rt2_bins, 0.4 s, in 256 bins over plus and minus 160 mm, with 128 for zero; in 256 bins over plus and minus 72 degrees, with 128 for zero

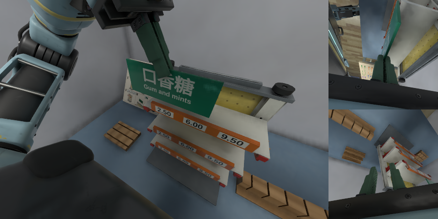R 354 -223 423, 23 35 -91, -75 66 7, 28. L 368 126 446, -3 -46 -89, 100 -3 -2, 3. Base. Head 29 43. Camera 209 40 522, 64 35 -69, 48 -88 0

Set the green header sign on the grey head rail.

0 128 128 128 128 128 128 190 185 91 155 128 128 128 255 128 128 128 128 128
